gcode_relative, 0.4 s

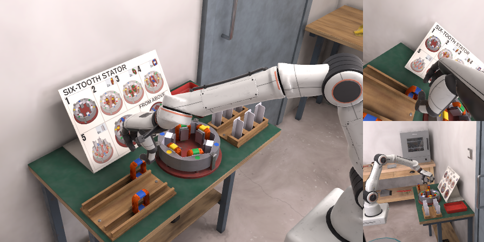R 649 364 98, 5 0 -100, 100 1 5, 16, tips 24 40 155, 25 93 157, 9 61 105, -14 57 94, -30 56 84. Base. Camera -103 924 961, 56 -56 -61, -68 -73 4

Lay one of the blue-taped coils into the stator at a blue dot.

G91 G1 X0.3 Y0.5 Z-28.9 A0.0 B0.0 C0.0 S16.4
